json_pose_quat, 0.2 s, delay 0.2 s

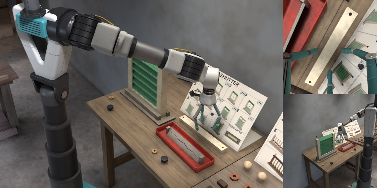R 497 -521 63, -1 0 -100, 91 -41 0, 80, tips 0 -47 200, 40 23 199, -40 23 199. Base. Camera -870 -965 1206, 71 42 -56, 52 -86 0
{"arm": {"position": [0.497, -0.521, 0.063], "rotation": [0.000, -0.839, -0.544, 0.003], "gripper": 0.080, "thumb": [0.000, -0.047, 0.200], "index": [0.040, 0.023, 0.199], "middle": [-0.040, 0.023, 0.199]}, "base": [0.000, 0.000, 0.000]}

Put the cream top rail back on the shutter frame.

{"arm": {"position": [0.497, -0.521, 0.055], "rotation": [-0.002, -0.839, -0.544, 0.000], "index": [0.040, 0.024, 0.199], "middle": [-0.039, 0.023, 0.200]}}
